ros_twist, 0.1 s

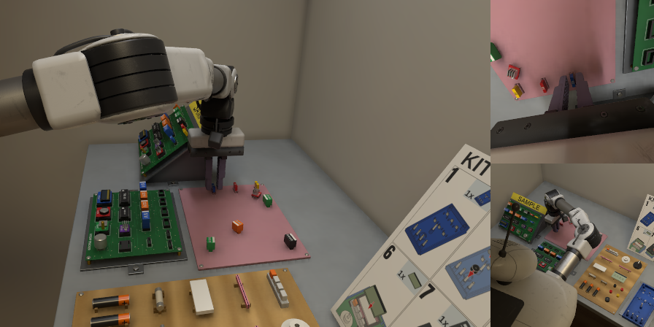R 798 190 879, 0 -1 -100, -99 17 0, 14. Camera 496 -552 1293, 41 81 -41, 91 -42 7

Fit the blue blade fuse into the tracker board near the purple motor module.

twist: {linear: {x: -0.002, y: 0.000, z: -0.006}, angular: {x: 0.00, y: 0.00, z: 0.00}}
gripper: {position: 0.014}
